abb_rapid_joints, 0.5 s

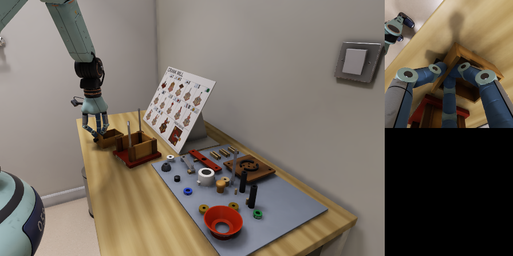R joints -55 42 106 -7 30 45, 271 404 52, -1 -1 -100, 96 29 -1, 0, tips 0 -11 146, 5 4 145, -5 4 146. Torso joints 317. Base. Camera 210 -494 428, 43 81 -39, 89 -46 3
MoveAbsJ [-55.0,41.9,105.9,-7.2,30.2,44.6], vmax, fine, tool0;
g_MoveTo 0.2;
Set_thumb [0.0,-11.4,146.2];
Set_index [5.4,4.1,144.7];
Set_middle [-4.7,3.9,145.7];
Set_torso [316.6];
Set_base [0.0,0.0,0.0];

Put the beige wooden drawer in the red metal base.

MoveAbsJ [-55.3,36.1,106.5,-6.2,35.4,43.7], vmax, fine, tool0;
g_MoveTo 27.7;
Set_thumb [0.0,13.2,130.6];
Set_index [-22.2,-12.9,119.9];
Set_middle [23.7,-13.0,119.4];
Set_base [-0.1,0.0,0.0];
